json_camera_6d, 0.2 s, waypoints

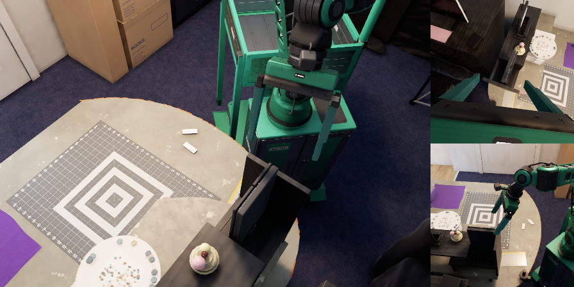R 142 0 739, -14 88 46, -92 -29 28, 128. Camera 1044, 2 -57 -82
{"arm": {"position": [0.142, 0.000, 0.739], "rotation": [-0.376, 0.379, -0.846, -0.915, -0.293, 0.276], "gripper": 0.128}}

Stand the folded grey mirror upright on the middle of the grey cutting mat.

{"arm": {"position": [0.132, 0.014, 0.739], "rotation": [-0.424, 0.401, -0.812, -0.889, -0.356, 0.289], "gripper": 0.128}}
